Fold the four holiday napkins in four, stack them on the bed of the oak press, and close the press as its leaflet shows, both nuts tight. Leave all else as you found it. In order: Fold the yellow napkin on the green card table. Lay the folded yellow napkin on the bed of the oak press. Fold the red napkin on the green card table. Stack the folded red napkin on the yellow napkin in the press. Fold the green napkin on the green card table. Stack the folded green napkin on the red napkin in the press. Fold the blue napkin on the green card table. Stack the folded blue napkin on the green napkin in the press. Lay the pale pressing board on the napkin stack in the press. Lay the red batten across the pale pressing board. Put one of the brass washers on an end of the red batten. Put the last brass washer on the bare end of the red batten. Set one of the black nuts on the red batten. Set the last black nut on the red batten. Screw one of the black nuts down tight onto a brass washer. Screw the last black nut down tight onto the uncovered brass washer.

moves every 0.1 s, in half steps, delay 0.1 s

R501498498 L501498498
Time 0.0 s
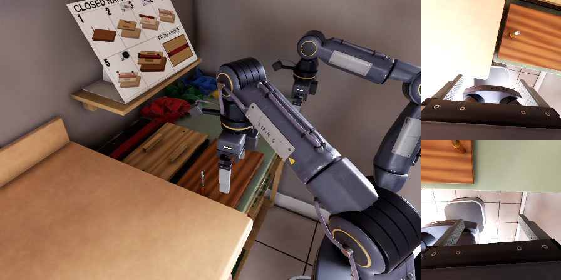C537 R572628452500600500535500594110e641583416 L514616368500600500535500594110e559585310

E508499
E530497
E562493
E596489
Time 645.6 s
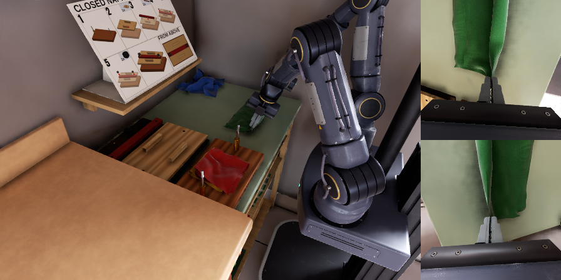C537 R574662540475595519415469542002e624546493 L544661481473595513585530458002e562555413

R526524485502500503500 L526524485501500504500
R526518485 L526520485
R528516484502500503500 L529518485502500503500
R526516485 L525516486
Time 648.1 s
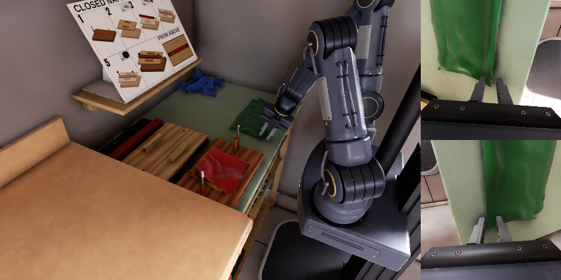C537 R585669534472594521416465541022e630546495 L555669476469594515584534458022e571554417

R515498491 L515498491
R509488493499502498500 L512488493499502498500
R502470496495506496500 L505470496496506495500
R494454499492510493500 L497454500494510492500
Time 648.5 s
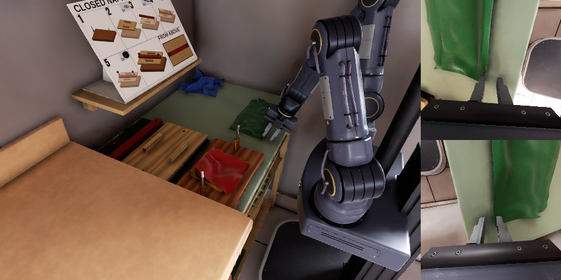C537 R588669533472594521416466542022e633545494 L558668474469594515584534458022e573553416

R494446502493512491500 L493446501491512489500
R496448501493512491500 L494448502491512489500
R497466500495508494500 L497468500
hold
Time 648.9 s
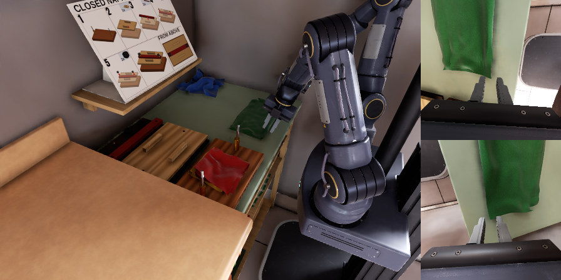C537 R587659533479596517418473550022e640544489 L557658475477597511583526450022e565551408

hold
hold
hold
R497498490497512502503 L488496514496514498503
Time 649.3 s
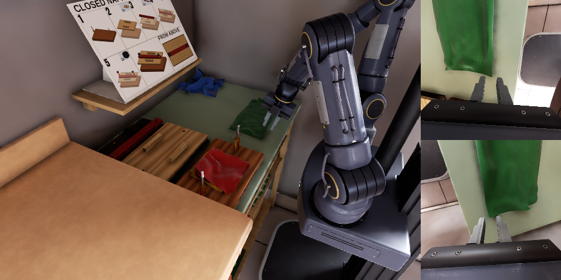C537 R587657533480597517418475551022e641544490 L557657475478597511582525449022e565551408

R492496483492526503506 L479494532492528496506
R488496481490532503500 L472494539491534495500
R488496481491532502509e481496489 L474494538492532493508
R490496480491532502500 L474492538492532493500
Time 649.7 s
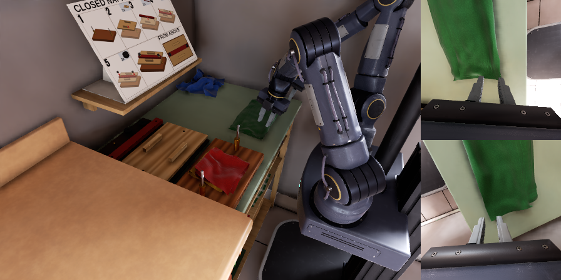C537 R585657531481597515429476566030e641544489 L553656481482598509572519433031e559555410

R490496480490532503503 L472492539494534495503
R491496482490532503500 L472492539494534495500
R490496480491532502503 L474494538492532496503
R490496480491532502500 L474494538491532495500
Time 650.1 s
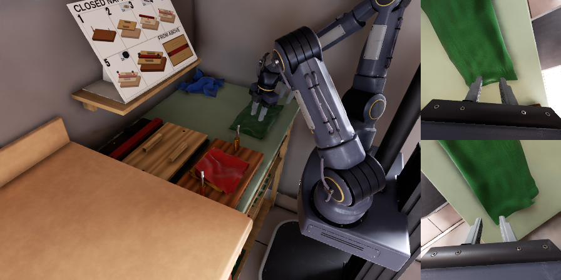C537 R583657527483598512447481582037e637544487 L547655490489599507554512417037e552561415

R490496480490530503503 L474492538492532493503
R490496480490530503500 L474492538494532495500
R487496480491532505500 L475494537494532495500
R486500478492534503500e474496482 L484500535495532496500
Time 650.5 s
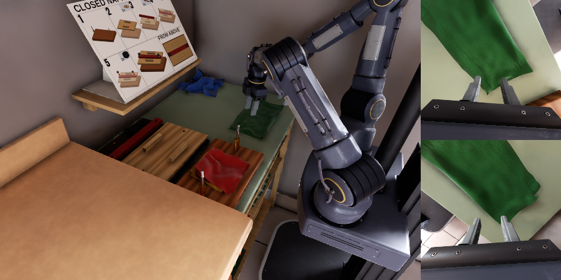C537 R580656523484598509467486593040e635543486 L541654499494600503534505406040e547569421

R483504475494532502503e466496476 L492506532498532497504
R482504473494532502500e466496476 L499508531499532496500
R482504473494532502500 L499508531499530496500
R483504475494532502500 L500508533499530496500
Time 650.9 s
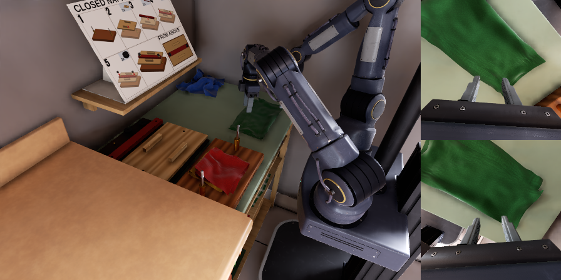C537 R576657519484598508492490599043e629542481 L539655506498600501511501401044e545577428

R483504475495532504504 L500508533499530496503
R482502473495534504500 L499508531499530496500
R482502473494534502500 L499508531498530497500
R482504473494534502500 L499508531498530497500
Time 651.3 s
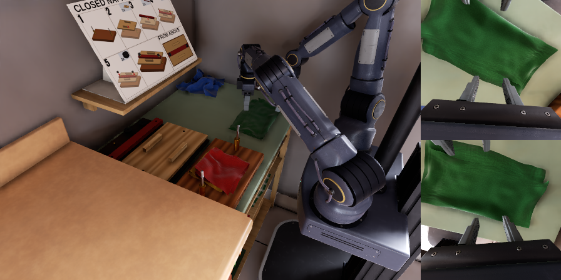C537 R573658514484598508516494599047e623542476 L539657513502600500489500401047e546586435

R480504475495534504503 L500508533499530496503
R482504473495534504500 L499508531499530496500
R483504475494530502500 L499508528499528496500
R491502485496518501500 L501506517500518497500
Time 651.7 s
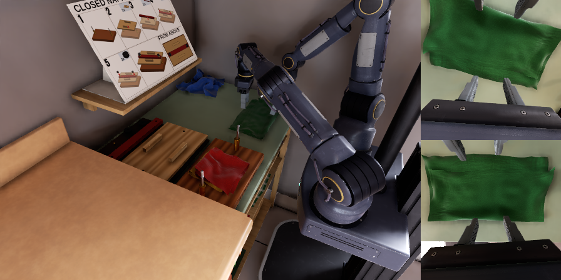C537 R568660509485598509540498592050e617542471 L539659520504600497467499405050e550597444

hold
R500498497
hold
R500498497 L502500496500500500512
L511508494500502500500
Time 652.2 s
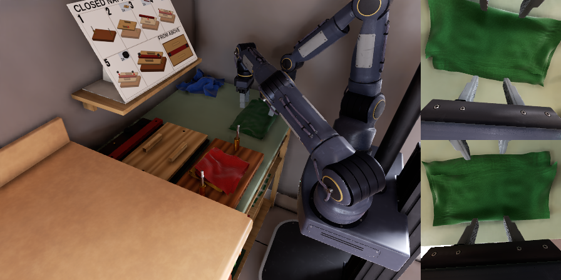C537 R568660508485599508544500590050e615543469 L539660522505600497462499407050e553602447

L518516491500504500524
L523520490500504500500
L523522490499504498526
L523522490500504497500
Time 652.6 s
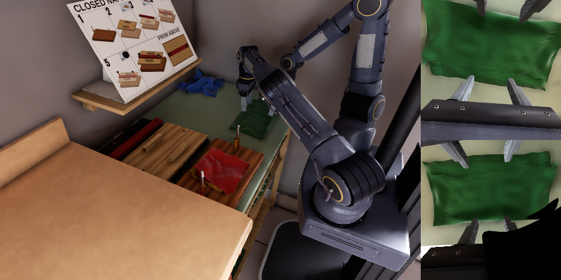C537 R567660508485599508544500590050e615543469 L542663521505600497460499408073e552600446

L523520490500504497500
L517516492
L509514495
L502514496
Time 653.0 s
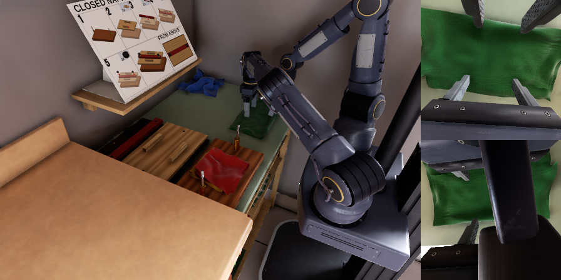C537 R567660508485599508544500590050e615543469 L546667519507600496458499409085e550598444

L502514496
L504512495
L505510496
L499504498
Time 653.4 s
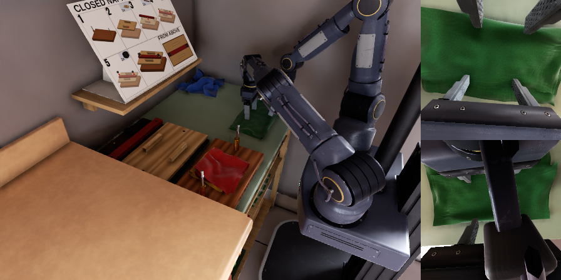C537 R567660508485599508544500590050e615543469 L547671519507600496458499409085e550599444

L494500502
L490500503
L490500503
L491500502
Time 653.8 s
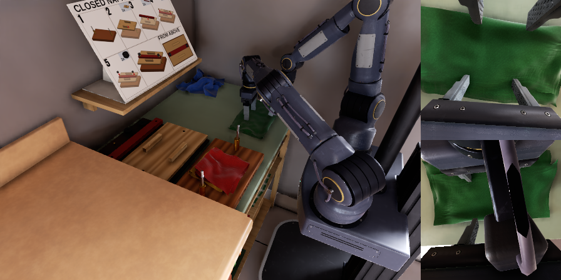C537 R567660508485599508544500590050e615543469 L545671520507600496458500409085e550600445

L491500502
L491500502
L490496503
L493486501
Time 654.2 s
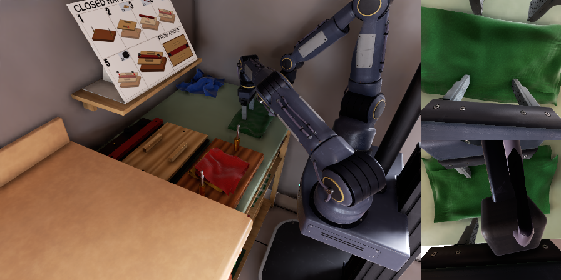C537 R568660508485599508544500590050e615543469 L543671521507600496458500409085e551602446

L494476499500500500490
L493476498501498502488
L492484499501496502476
L490490500500496503500
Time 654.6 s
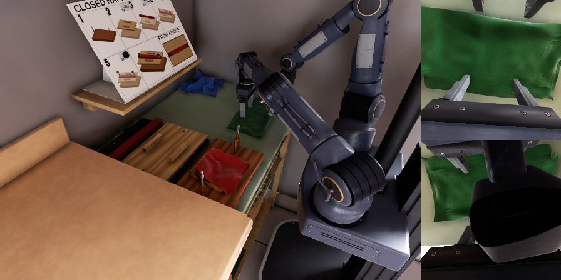C537 R567660508485599508544500590050e615543469 L542668521507600497458500409085e551602446

L491492502500496503480
L493492501501496502500
L492492499501496502500
hold
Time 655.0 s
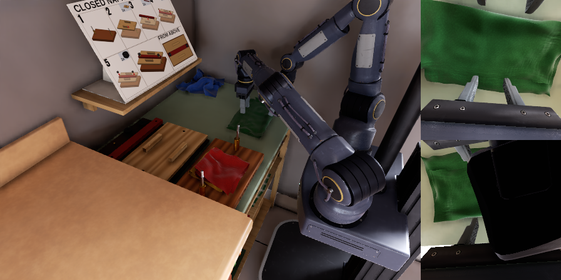C537 R567660508485599508544500590050e615543469 L539666522505600497461499408050e552603447

hold
hold
R500496510502488499500 L498494491500488500500
R498494524502474496497 L495488486500478500497
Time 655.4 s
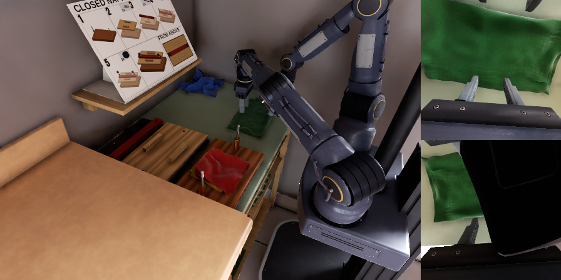C537 R567660508485599508544500590050e615543469 L539666522505600497462499407050e552603447

R498492530504466495500 L493486485500474503500
R498492530502466493500 L495488484500474503500
R498492527502466493500 L494488482498474501500
R496492528505466494500 L492488483500474500500
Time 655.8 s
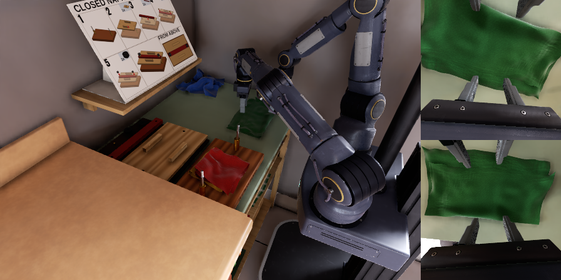C537 R567659514487599506524497597047e615543475 L538664519504600497479498402047e550598444

R498492530505466494500e489504516 L495488484500474500500
R496492528504466495500e488504517 L495488484500474503500
R498492527502466493500 L493488485500474503500
R498492530504466495497 L495488484498476501497
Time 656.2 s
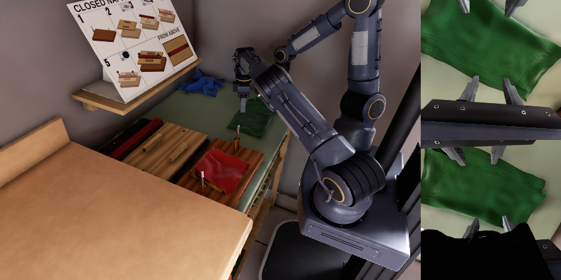C537 R566658520490599506499494600047e614544479 L536662517504600498498498400047e548594441

R498492530504468495500 L495488484498474501500
R496492528504468495496 L495490484498474501496
R490498523501468494500 L495496484500472500500
R482504519501468494500 L495500484500468500500e486492485
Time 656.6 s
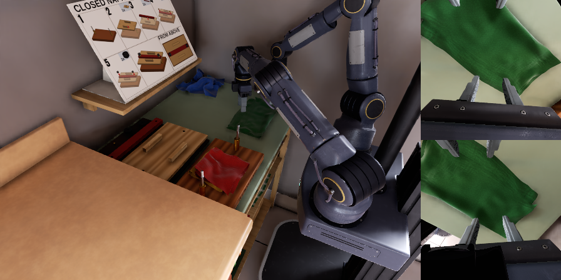C537 R565656527493600506475493596045e612545483 L535660514503600498517497401043e546590438

R478508517501470494500 L495504484498464501500
R478508517499470496500 L494504482500464503500
R479508516499470496500 L495506484500464503500
R479508516499468496500 L495506484500466500497
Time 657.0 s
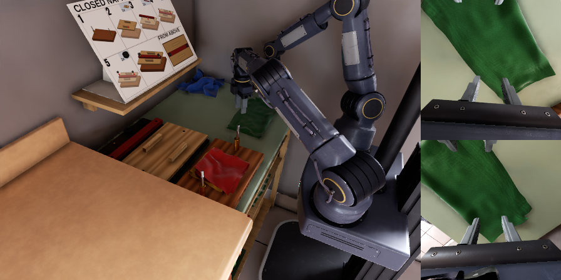C537 R561658531496600504453495588043e607548487 L533661511503600498541497409043e544588435

R479508516499468496497 L493504485500464500500
R478508517499470496500 L493504485500464500500
R479508516499470496500 L495506484498466501500
R479508519499468496496 L495506484498466501500
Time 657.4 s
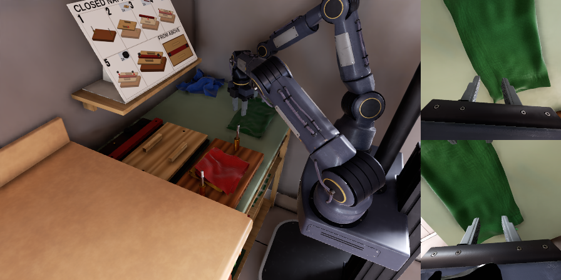C537 R556660535499600502434498575043e601552492 L532662508503600499563497422043e543586433

R479508519500470497500 L495504484498466501500
R478508517500470497500e471522512 L494504482498464501500
R479506516499470496500 L495504484500466500500
R481510515501472494500 L495508484500468500500
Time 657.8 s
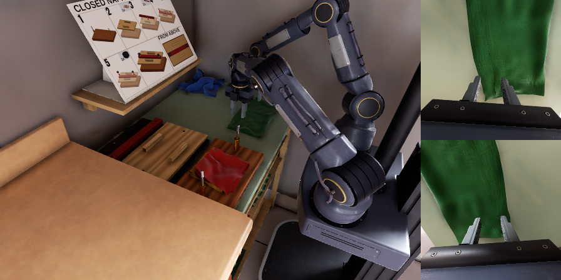C537 R552662539501600502419500558039e596556495 L531664505502600498581497441040e543583432

R487526510500482497500 L497520490501480502497
R495540504 L499532496
R500536500 L500530497500500500497
R499520498 L500518497500500500497
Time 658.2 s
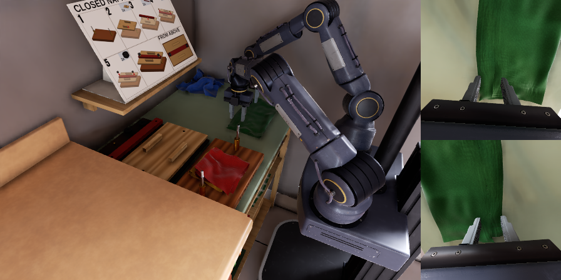C537 R549668542504600501411503546039e591560498 L530668503502600499589498454040e543583431

R500512497 L500510497
R500510497 L502510499
L502508499
R502502496500500500497
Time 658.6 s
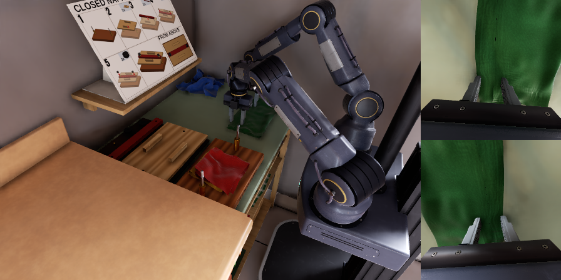C537 R549672542504600502411502546038e590562499 L530671503502600499589498454040e542585432

hold
hold
hold
hold
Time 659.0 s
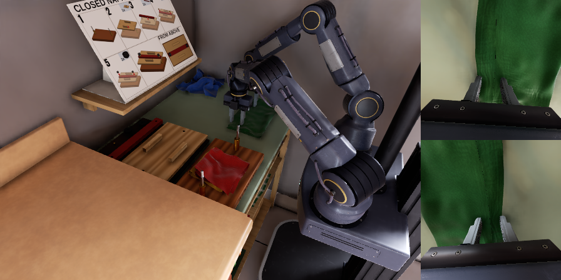C537 R549672542503600502411502546036e590562499 L530672503502600499589498454037e542585432

hold
R502502499502500499497 L500502497499500498497
R500502500502500499505 L499502498499500498494
R499502498499500498509
R497502500499500498497 L499502498500500500490
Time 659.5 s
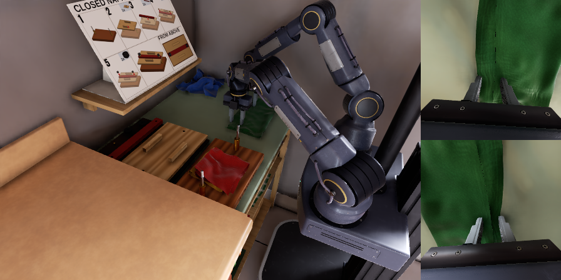C537 R548672542503600502411502546031e590562499 L529672503502600499589497454037e542585432

L497502500
R497502500500500500495 L497502500500500500497
hold
R500502500502500499497 L499502498500500500497
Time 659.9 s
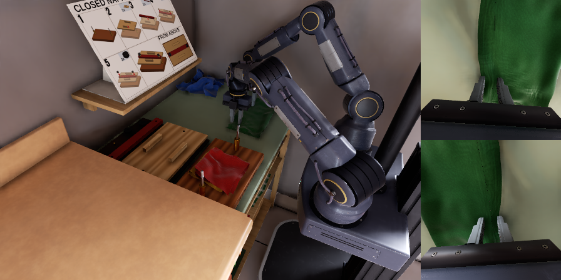C537 R548672542503600501411502546025e589562500 L529672504502600499589498455024e542586432

R497502500 L497502500
R497502500500500500497 L497502500499502498497
R497502500 L497502500
R498502501 L497502500500500500500
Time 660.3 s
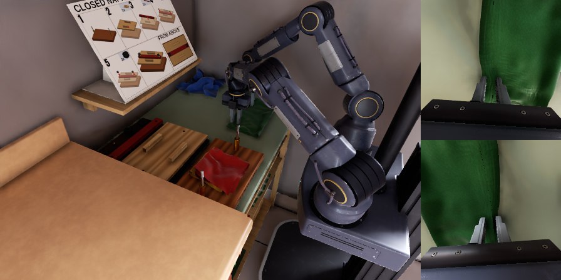C537 R547672543503600501411502546019e589563500 L528672504502600499589497454018e542586432

hold
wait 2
L500502497500500500503
hold
hold
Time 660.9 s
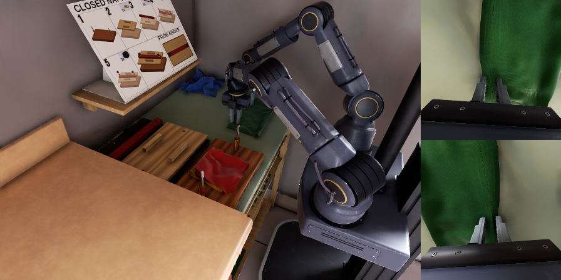C537 R547672543503600501411502546019e589563500 L528672504502600499589497454018e542586432

hold
hold
R500490497 L500490497
R500480497502502499509 L500480497500500500508
R502474496 L503472498
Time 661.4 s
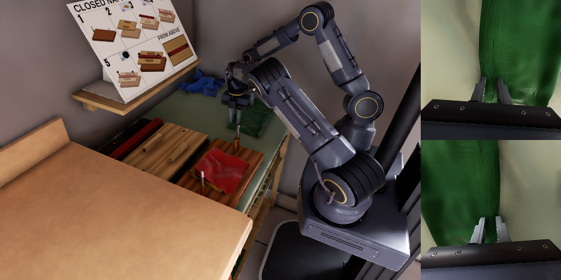C537 R547671543503600501411502546019e589563500 L528671504502600499589497454027e542586432

R505474496500500500517 L505472496500500500508
R503476498 L506476495
R503478498 L505480496
R502486496 L503486498
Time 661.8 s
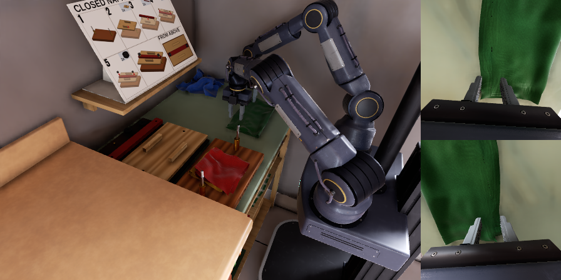C537 R547666543504600501411502546036e591560499 L529666504502600499589497454036e543584431

hold
hold
L500500497
R503496498501502502500 L500500497500504500500
R511494489502514503500 L501498502500514500500
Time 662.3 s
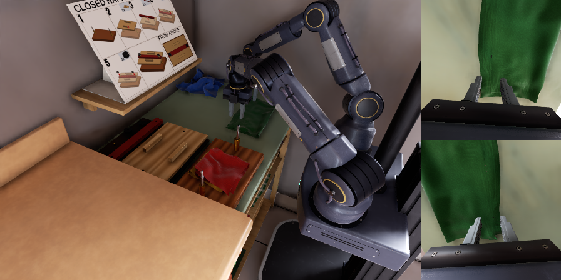C537 R547665543504600502412502547036e592560498 L529665504502600498589497454036e543583431

R521490481501526504503 L503496508500526500503
R526488478501532507500 L504494512501534502500
R527488479501534507505e520478477 L504494512503536500505
R527488476502534506500e517480477 L506494511502534499500
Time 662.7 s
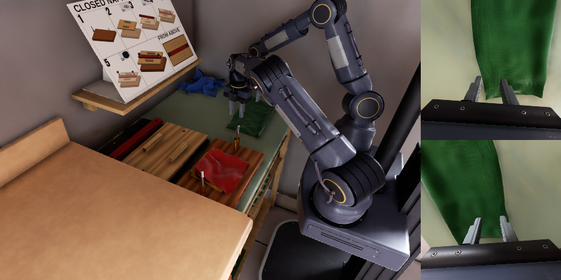C537 R551663539500600502422499562040e596556496 L529664506502600498578498438039e543585432

R526488475502534506500e521480478 L503496510500534500500
R526488478502534506500 L504494512501534502500
R526490478501534507503 L504494512503534500503
R527488476501534507500 L504494512502534499500
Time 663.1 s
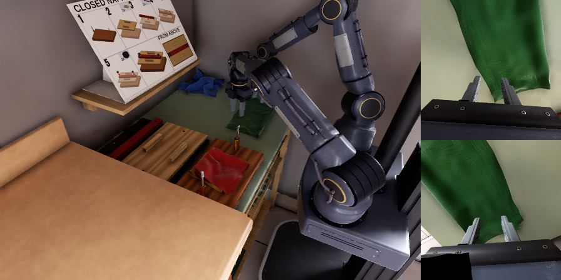C537 R557661535496600504440494580044e601552491 L530663509501600499560498420045e544587434

R528488478502534506500 L504496512500534500500
R527488476502534506500 L504496512500534500500
R524490476499534506500 L504496512503534500500
R516496472499534506500 L505498514503536500500
